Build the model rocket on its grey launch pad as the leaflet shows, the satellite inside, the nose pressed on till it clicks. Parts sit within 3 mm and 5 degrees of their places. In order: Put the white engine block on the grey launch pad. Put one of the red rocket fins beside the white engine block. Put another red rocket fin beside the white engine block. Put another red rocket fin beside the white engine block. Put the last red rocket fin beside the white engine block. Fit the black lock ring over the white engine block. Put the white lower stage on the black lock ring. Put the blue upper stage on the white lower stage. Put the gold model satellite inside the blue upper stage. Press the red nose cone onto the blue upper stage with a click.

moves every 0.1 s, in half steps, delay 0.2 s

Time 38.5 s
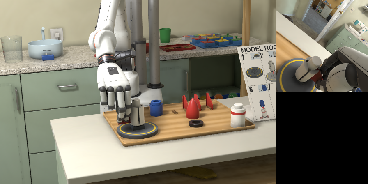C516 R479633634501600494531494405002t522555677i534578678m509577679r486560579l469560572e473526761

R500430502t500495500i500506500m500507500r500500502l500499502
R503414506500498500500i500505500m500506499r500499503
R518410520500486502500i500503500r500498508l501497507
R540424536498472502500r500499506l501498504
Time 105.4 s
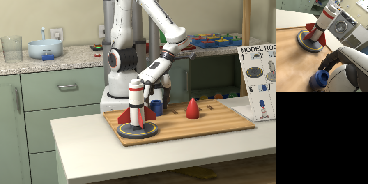C516 R511641684500600500418500443064t521524677i533609678m509609678r486557594l470555585e482523778

R500498500500502500500t500503500i500498500m500497500
Rt500506500i500496500m500495500
Rm500495500
Rt500505500i500496500m500495500
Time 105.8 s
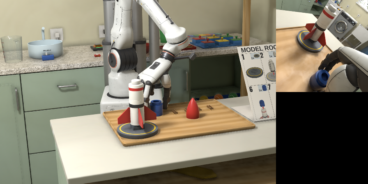C516 R511641684500600500417500444062t521525677i533608678m509608678r486557594l470555585e483523778

Rt500505500i500496500m500495500
Ri500496500m500495500
Rt500505500i500496500m500495500
Rt500500499i500496500m500495500
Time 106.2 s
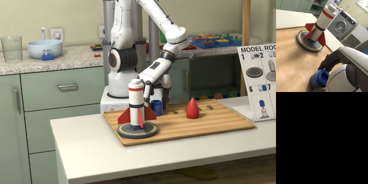C516 R511641684500600500417500444049t521532677i533603678m509601678r486557594l470555585e483523778

Rt500504499i500499500m500498499
Rt501514497i500496499m500495498r500501497l500501497
Rt502525494i499492498m500492496r500500496l501500496
Rt502526494i499489498m499489497r500500496l501501496
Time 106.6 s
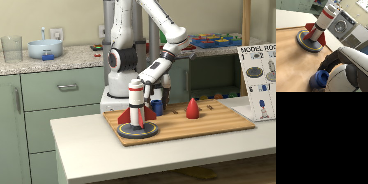C516 R511641684500600500417500444046t521532677i533601678m509598678r486557594l470555585e483523778

R498496500i499488498m499488496r500500496l501501496
R498480500r500500496
R498464502r500500496l500501497
R498454502r500501496l500501497
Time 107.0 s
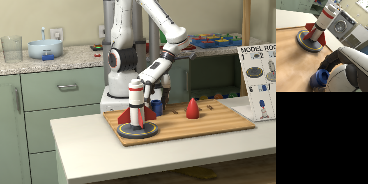C516 R511641684500600500417500444043t522536676i534601678m508598678r486557588l470557579e482523779

R498454500
R498472500r499501496l500501497
R498490500
Rr499501497l500501497
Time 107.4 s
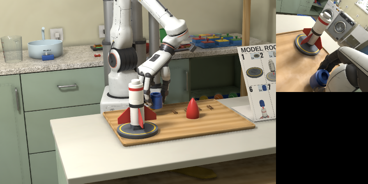C516 R511631684500600500417500444043t522535676i534601678m508598678r486558584l470558576e479522782

hold
R500496502r500502498
R500476502
R498452500
